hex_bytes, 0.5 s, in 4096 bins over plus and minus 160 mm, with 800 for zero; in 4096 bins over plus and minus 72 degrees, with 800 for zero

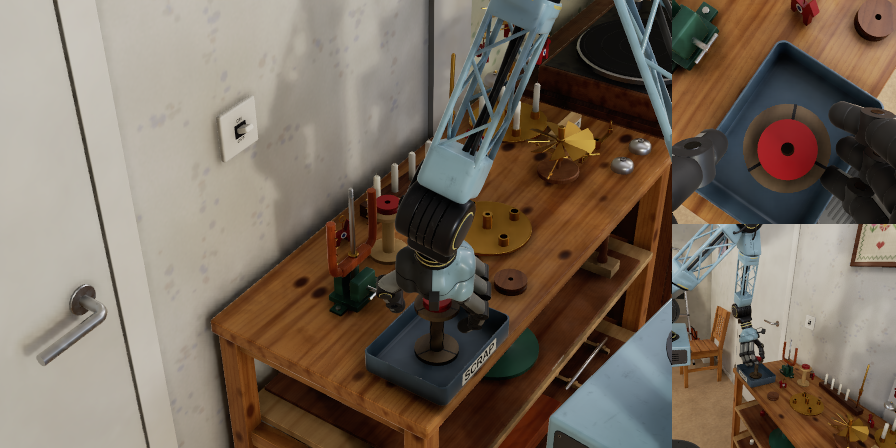R 103 1118 1298, 4 90 43, 99 0 -10, 90, tips 0 -59 176, 30 44 178, 0 54 178, -30 44 178. Camera 1223, -3 59 80, 100 4 0

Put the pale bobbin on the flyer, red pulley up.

8517FF7668008008006AB8007E47FF8008947FF80081A80080088D800
